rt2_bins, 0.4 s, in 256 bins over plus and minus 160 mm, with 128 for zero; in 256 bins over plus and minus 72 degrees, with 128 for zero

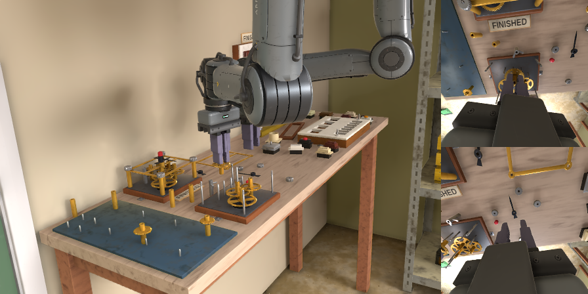R 360 -188 89, 0 0 -100, 1 -100 0, 26. L 336 -2 109, 1 0 -100, -28 -96 -1, 10. Base. Camera -260 836 455, 55 -78 -30, -82 -56 -6

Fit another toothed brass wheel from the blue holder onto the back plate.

0 128 128 128 128 128 128 185 105 99 122 128 128 123 254 128 128 128
